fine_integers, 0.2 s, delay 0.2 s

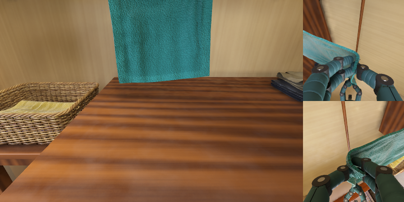R 573 -101 1235, 70 61 -38, -46 -1 -89, 0, tips 0 -6 146, 12 4 147, -12 7 149. L 567 97 1240, 70 -62 -36, 46 0 89, 0, tips 0 3 146, 12 -8 147, -12 -5 146. Base. Head 0 24. Camera 190 0 959, 91 0 -41, 0 -100 0
57333,-10081,123476,-16538,10802,-3678,0,0,-550,14601,1151,426,14706,-1152,698,14868,56703,9708,124012,16400,10715,3491,0,0,329,14553,1152,-837,14745,-1152,-485,14636,0,0,0,16,4190

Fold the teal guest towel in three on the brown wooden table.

57299,-10085,123056,-16566,10864,-3612,0,0,2163,12899,1151,-1659,13568,-1152,-1820,13544,56722,9708,123698,16413,10744,3459,0,0,-2209,12969,1151,1421,13586,-1152,1477,13541,-3,0,0,16,4184
